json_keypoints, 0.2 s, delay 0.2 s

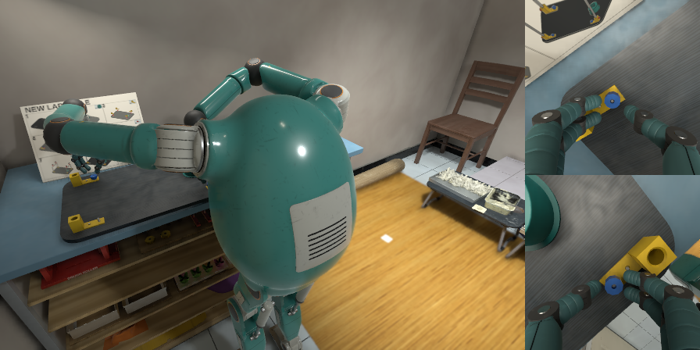R 286 90 896, 0 -9 -100, -69 -72 6, 27, tips 0 -23 145, 12 21 146, -12 22 147. L 582 449 914, 1 8 -100, -65 -75 -7, 27, tips 0 23 145, 12 -21 147, -12 -21 147. Base. Camera -548 377 1466, 72 -44 -54, -53 -85 -1
{"right": {"points": [286.4, 100.7, 1015.9, 302.5, 107.3, 894.9, 270.0, 73.5, 897.8], "thumb": [0.0, -22.6, 145.2], "index": [11.5, 21.2, 146.4], "middle": [-11.5, 21.5, 146.7]}, "left": {"points": [580.9, 439.3, 1033.8, 566.4, 431.6, 912.7, 597.0, 467.0, 915.8], "thumb": [0.0, 22.8, 145.4], "index": [11.5, -21.1, 146.6], "middle": [-11.5, -21.2, 146.6]}, "base": [0.0, 0.0, 0.000]}

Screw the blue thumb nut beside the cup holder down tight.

{"right": {"points": [285.0, 100.2, 1009.3, 291.4, 113.0, 887.8, 278.8, 68.1, 891.5], "index": [11.5, 22.0, 146.2], "middle": [-11.5, 21.4, 146.8]}, "left": {"points": [580.8, 439.5, 1033.2, 566.3, 431.8, 912.1, 596.9, 467.2, 915.2], "thumb": [0.0, 22.9, 145.4], "index": [11.5, -20.8, 146.5], "middle": [-11.5, -21.0, 146.6]}, "base": [0.0, -0.1, 0.000]}
